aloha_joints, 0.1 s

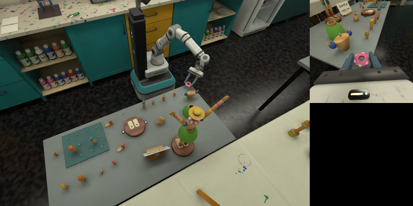R joints 77 30 74 -65 70 -84, 17 -681 765, -78 -42 -46, -47 88 0, 47. Torso joints 26. Base. Camera -549 -1325 1662, 23 52 -82, 92 -39 1
[1.352, 0.529, 1.288, -1.140, 1.223, -1.467, 0.42, 0.026, 0.000, 0.000, 0.000]

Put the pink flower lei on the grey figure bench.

[1.354, 0.536, 1.289, -1.149, 1.215, -1.466, 0.33, 0.026, 0.000, 0.000, 0.000]
